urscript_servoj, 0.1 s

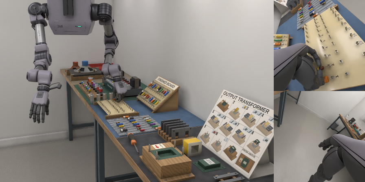R joints 26 -12 61 164 51 -172, 620 -38 901, 0 -1 -100, 100 0 0, 96, tips 15 -12 123, 26 105 124, 5 106 125, -16 106 122, -40 102 103. L joints -56 2 115 -17 -45 50, 81 307 829, -22 -17 -96, -76 -58 28, 2, tips 15 -33 108, 22 -56 109, 5 -45 63, -12 -42 56, -27 -39 51. Torso joints 606. Base. Camera 2290 503 1516, -96 -3 -27, -3 100 1
servoj([0.4613, -0.2135, 1.0681, 2.8597, 0.8967, -3.0094]) # right
rq_move(0) # right
set_thumb([0.015, -0.012, 0.123]) # right
set_index([0.026, 0.105, 0.124]) # right
set_middle([0.005, 0.106, 0.125]) # right
set_ring([-0.016, 0.106, 0.122]) # right
set_little([-0.040, 0.102, 0.103]) # right
servoj([-0.9709, 0.0381, 2.0157, -0.2938, -0.7820, 0.8647]) # left
rq_move(250) # left
set_thumb([0.015, -0.033, 0.108]) # left
set_index([0.022, -0.056, 0.109]) # left
set_middle([0.005, -0.045, 0.063]) # left
set_ring([-0.012, -0.042, 0.056]) # left
set_little([-0.027, -0.039, 0.051]) # left
set_torso([0.606])
set_base([0.000, 0.000, 0.0000])

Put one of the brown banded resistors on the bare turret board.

servoj([-0.9687, 0.0387, 2.0143, -0.2911, -0.7854, 0.8632]) # left
rq_move(242) # left
set_index([0.023, -0.061, 0.109]) # left
set_middle([0.005, -0.044, 0.064]) # left
set_ring([-0.012, -0.041, 0.056]) # left
set_little([-0.028, -0.038, 0.051]) # left
set_base([0.000, 0.000, 0.0002])
